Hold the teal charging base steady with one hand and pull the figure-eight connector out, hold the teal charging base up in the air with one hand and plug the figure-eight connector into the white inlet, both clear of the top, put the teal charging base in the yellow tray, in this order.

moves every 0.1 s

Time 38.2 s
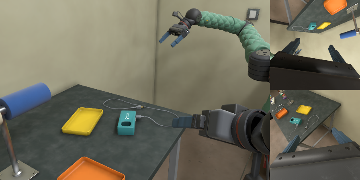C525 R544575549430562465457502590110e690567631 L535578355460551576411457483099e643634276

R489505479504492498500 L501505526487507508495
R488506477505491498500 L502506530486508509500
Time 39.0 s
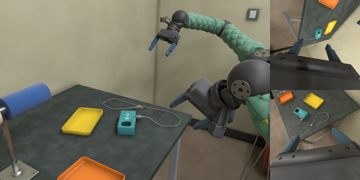C525 R532582530446572457434496575110e657567635 L535585380459570559427436526077e629626281

R488506476505491498500 L500506529485507509495
R488507476505491498500 L501506529485507509500
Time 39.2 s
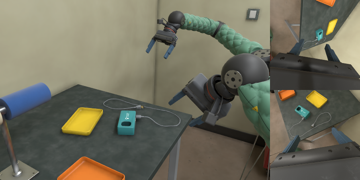C525 R529583525451575456429494570110e647568635 L534586387457574552433435537072e624624284

R488507477505490498500 L500506528485508509494
R489507477504490497500 L500506529486508509500
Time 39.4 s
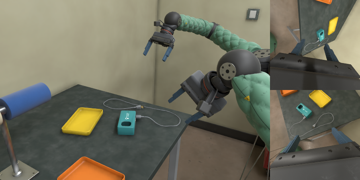C525 R526585520455578455424494564110e638570634 L534588393455576547440436548066e620621286

R488506477504491497500 L500507529486507509495
R489507477505491498500 L500507528485507509500
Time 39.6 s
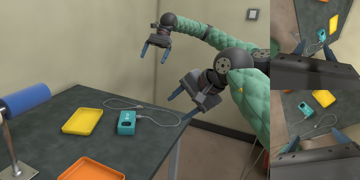C525 R523587515460580455420494559110e628573632 L534590400452578541447437557061e616619289

R489507477505491498500 L499506528485508509494
R489507476505491497500 L499506529485508510500
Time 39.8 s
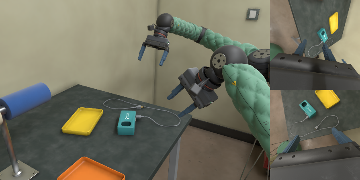C525 R520589510465582455416493553110e618576630 L533592406449579535456441567055e612616292

R488508477505491497500 L499507529485508510495
R489508477505491498500 L499507528485508509500
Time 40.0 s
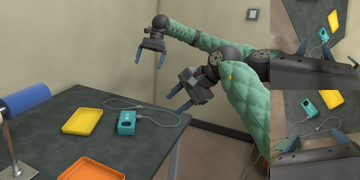C525 R517591506470585456412493547110e608581627 L533594412445578530464446576050e608613295

R489508477504491498500 L499507528486507509494
R489508477504490497500 L499507529486507509500
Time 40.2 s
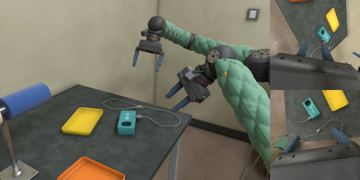C525 R514593501475587457409494540110e599585623 L532596418441577524472452583044e603611299

R489508477505490497500 L498507529485508509496
R489509477505491498500 L497507529485508509500e480484520
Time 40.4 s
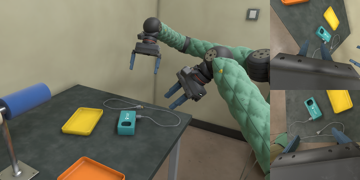C525 R511596496480589458406495533110e590590618 L531598425438576519480461590040e599607303

R489510476505491498500 L498508530485508509500
R488511474505491497500 L498510533485508509500
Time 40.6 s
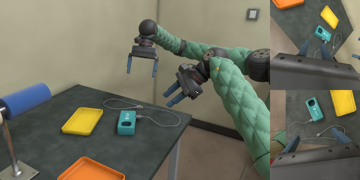C525 R508598491485590460404496526110e582594613 L531600431434573515488470595040e595603307

R487512472505491497500e461517469 L497512536486507509500
R485515469505491498500 L495514540486507509500
